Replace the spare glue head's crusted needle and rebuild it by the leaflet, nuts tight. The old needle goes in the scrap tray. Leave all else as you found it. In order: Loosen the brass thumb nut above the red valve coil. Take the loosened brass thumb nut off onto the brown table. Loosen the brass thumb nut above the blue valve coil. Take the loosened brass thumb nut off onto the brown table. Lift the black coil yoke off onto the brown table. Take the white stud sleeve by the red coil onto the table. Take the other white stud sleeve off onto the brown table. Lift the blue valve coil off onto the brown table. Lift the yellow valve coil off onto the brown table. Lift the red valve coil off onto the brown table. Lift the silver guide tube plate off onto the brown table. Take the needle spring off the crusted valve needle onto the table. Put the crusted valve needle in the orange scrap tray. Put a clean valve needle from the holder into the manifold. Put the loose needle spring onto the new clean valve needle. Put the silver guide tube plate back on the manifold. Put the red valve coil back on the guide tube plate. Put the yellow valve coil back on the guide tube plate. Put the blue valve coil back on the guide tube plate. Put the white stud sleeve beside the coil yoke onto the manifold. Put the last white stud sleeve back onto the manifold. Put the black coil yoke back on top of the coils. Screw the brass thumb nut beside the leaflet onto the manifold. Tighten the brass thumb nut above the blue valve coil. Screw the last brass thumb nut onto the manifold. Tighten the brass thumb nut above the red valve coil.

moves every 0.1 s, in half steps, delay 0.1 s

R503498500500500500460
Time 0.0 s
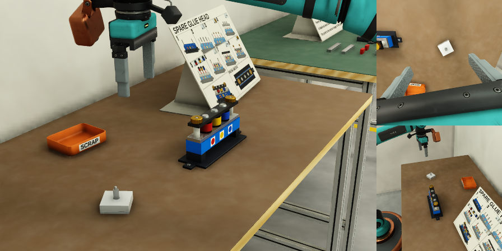C522 R476578488500600500468500405110

R507498508500504500460
R516498522500510500460
R531498549500522500466
R548498576500534500500
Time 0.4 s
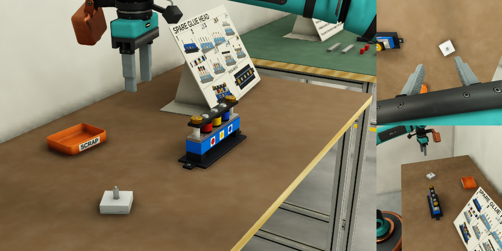C522 R478578491500600500464500407044

R561498599500542500500
R569498610500548500500
R571498614502550501500
R571500614503550500500
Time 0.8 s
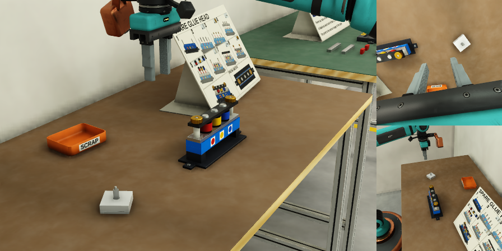C522 R488578508500600499441499419044

R570506613503550500500
R570518613501550498500
R566536608501548498500
R561558599501544498500
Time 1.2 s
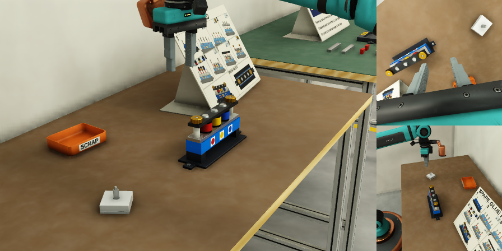C522 R499580526500600499421499439044

R551582582501536498500
R538602562503526500500
R527600541503516500500
R514584521503508500500
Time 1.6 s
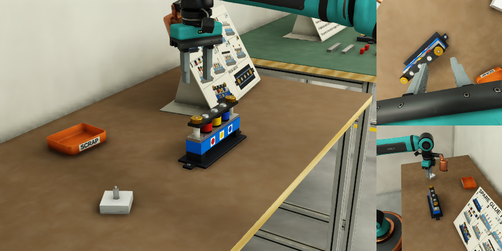C522 R506595538500600499411500454044

R508554506
R503528500
hold
hold
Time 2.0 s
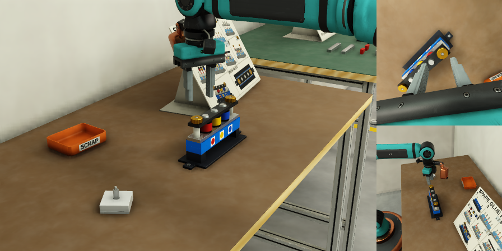C522 R507603539500600500411500455044

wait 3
R502496497
R502494497
hold
R502496497
hold
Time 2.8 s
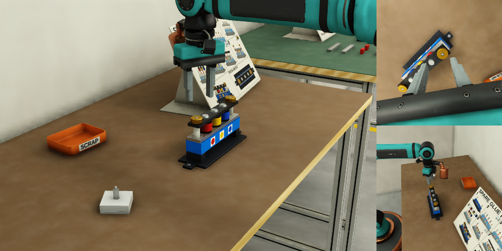C522 R507602539500600500411500455044

hold
R498518496500502500492
R495540494
R492564491
R492574491
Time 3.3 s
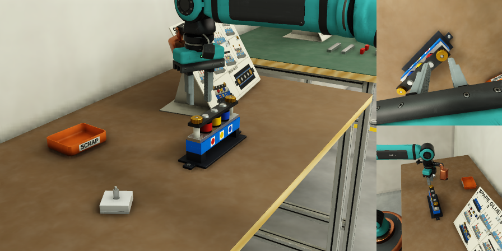C522 R506608538500600500410500456036

R495560494
R498540496
hold
hold
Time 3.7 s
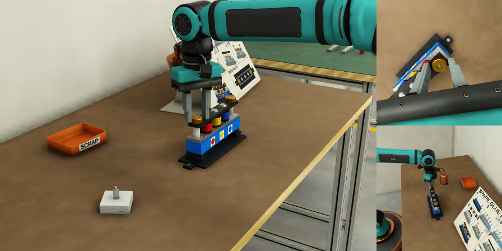C522 R506616538500600500410500456036

hold
R501498498500500500464
hold
hold
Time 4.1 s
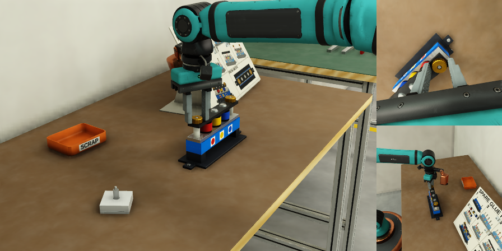C522 R506616538500600500410500456027

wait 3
R501498498500454500500
R501498498500408500500
R501498498500370500500
R501498498500360500500
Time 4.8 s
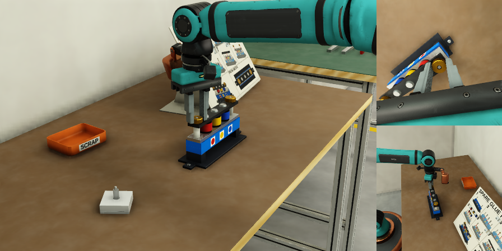C522 R506616538500600500421500439027

R501498498500358500500
R501498498500356500500
R501498498500356500500
R501498498500356500500
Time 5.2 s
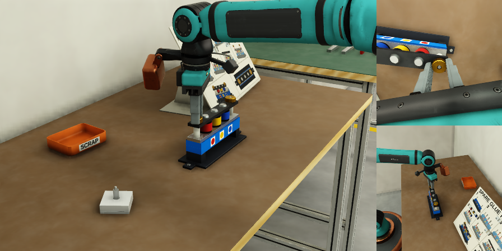C522 R506616538500600500500500400027

R501498498500356500500
R501498498500356500500
R501498498500358500500
R501498498500358500500
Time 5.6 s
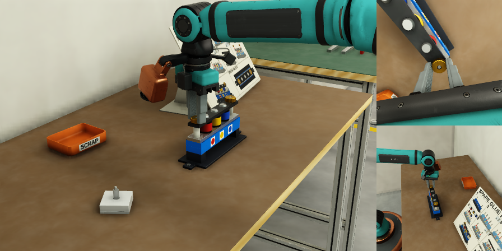C522 R506616538500600500574500432027

R501498498500358500500
R501498498500356500500
R501498498500356500500
R502498497500364500500
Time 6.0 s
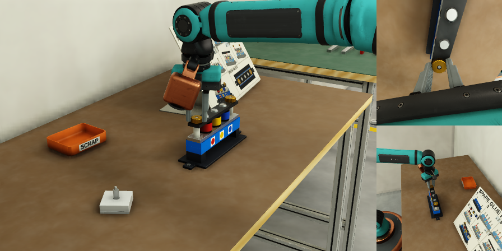C522 R505616538500600500600500497027

R502498497500402500500
hold
R502498497500482500500
hold
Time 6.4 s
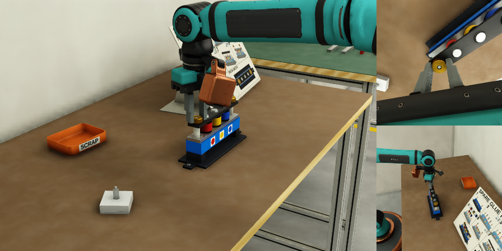C522 R505616538500600500582500557027

hold
hold
R502498497500502500510
R502498497500502500508
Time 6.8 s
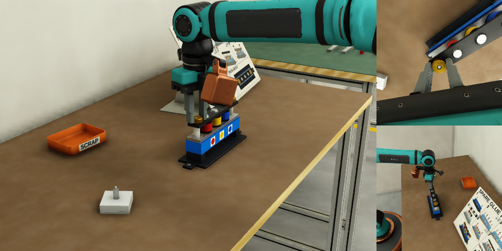C522 R505616538500600500582500558027

hold
hold
R501498498500524500500
R503498500500566500500
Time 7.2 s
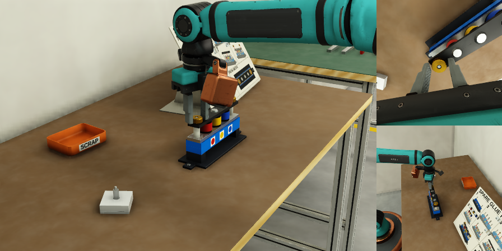C522 R506616538500600500582500557035

R503498500500608500500
R501498498500632500500
R501498498500640500500
R501498498500640500500
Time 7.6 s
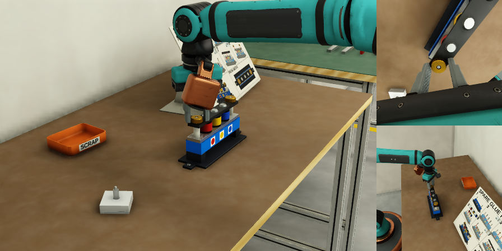C522 R506616538500600500600500503035

R501498498500640500500
R501496498500640500500
R501496498502640501500
R501496498502640501500
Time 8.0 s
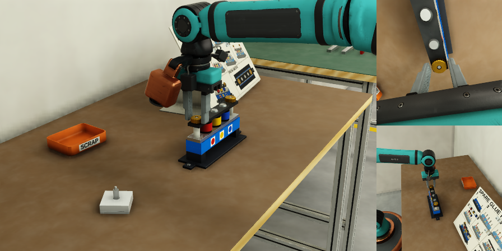C522 R506616538501600500578499437035

R501498498502640501500
R501498498500640500500
R501498498500642500500
R501498498500642500500
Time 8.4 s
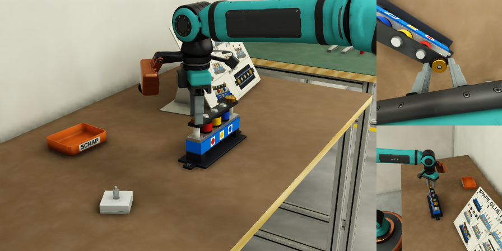C522 R505616538500600500499500400035

R502498497502640501500
R502498497502640501500
R502498497503640500500
R501498498500640500500
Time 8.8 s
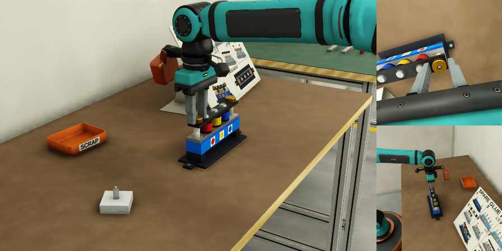C522 R506616538500600500434500425035

R501498498500640500500
R501498498500640500500
R501496498501640498500
R501498498501640498500
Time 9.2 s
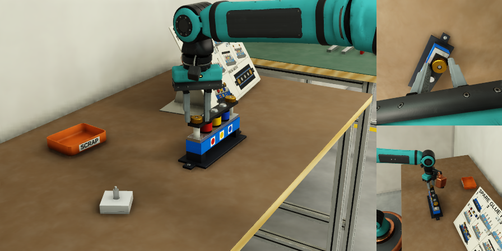C522 R506616538500600500400500496035

R501498498500640500500
R501498498500640500500
R501498498500640500500
R501498498500642500500
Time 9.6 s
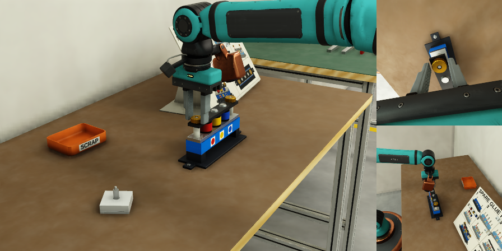C522 R506616538500600500435500576035

R501498498500642500500
R501496498500640500500
R501496498500636500500
R501498498500604500500
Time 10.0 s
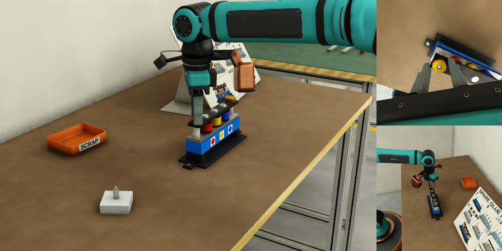C522 R506616538500600501501499600035

R503498500499564502465
R503498500499528502500
hold
hold
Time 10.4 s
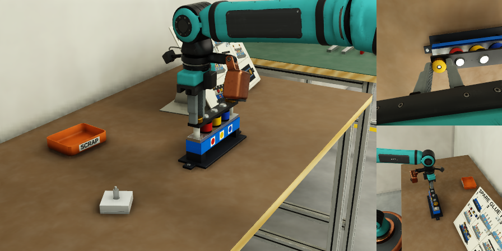C522 R506616538500600500546500589027

R501498498500494500500
R501498498500458500500
R501498498500414500500
R501498498500378500500
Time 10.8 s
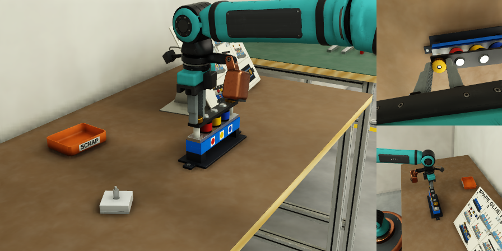C522 R506616538500600500538500593027

R501498498500364500500
R501498498500360500500
R501498498500360500500
R501498498500358500500
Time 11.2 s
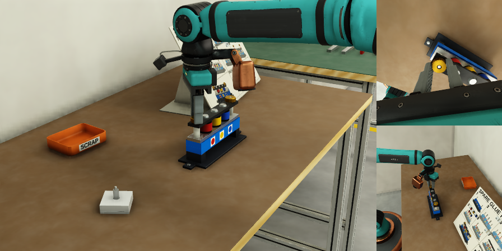C522 R505616538500600500463500593027

R501498498500358500500
R501498498500358500500
R501498498500358500500
R501498498500358500500
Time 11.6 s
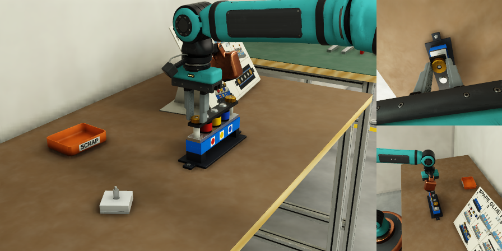C522 R505616538500600500407500537027

R501498498500358500500
R501498498500360500500
R501498498500360500500
R501498498500358500500
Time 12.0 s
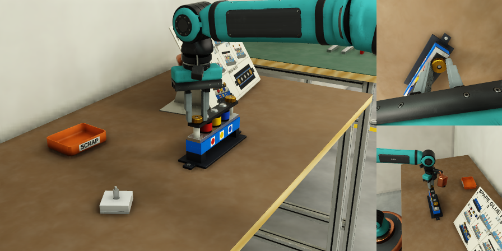C522 R505616538500600500406500467027

R501498498500358500500
R501498498500358500500
R503498500500358500500
R503498500500358500500
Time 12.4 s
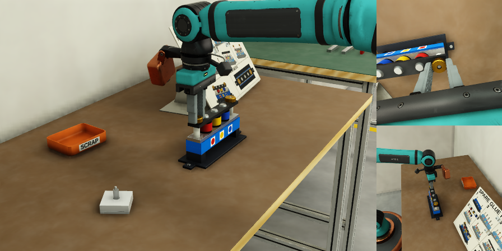C522 R505616538500600500469500405027

R503498500500358500500
R503498500500360500500
R501498498500358500500
R501498498500358500500
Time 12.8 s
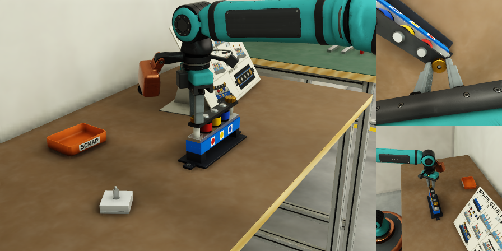C522 R505616538500600500547500412027

R501498498500358500500
R503498500500360500500
R503498500500360500500
R503498500500358500500
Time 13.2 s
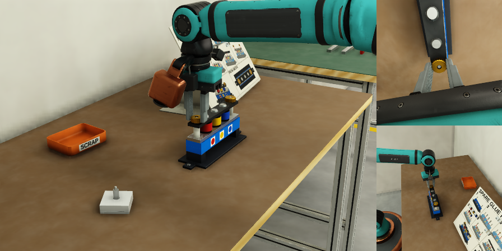C522 R505616538500600500597500474027

R503498500500358500500
R501498498500374500500
R501498498500416500500
hold
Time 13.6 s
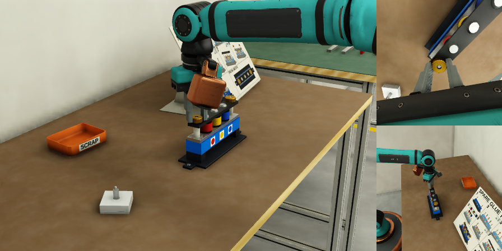C522 R505616538500600500587500549027

hold
hold
hold
R503498500500500500510
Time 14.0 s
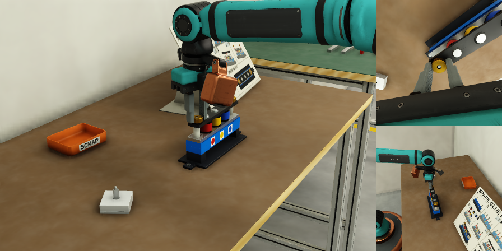C522 R505616538500600500582500558027

R503498500500500500508
hold
hold
R501496498500518500500
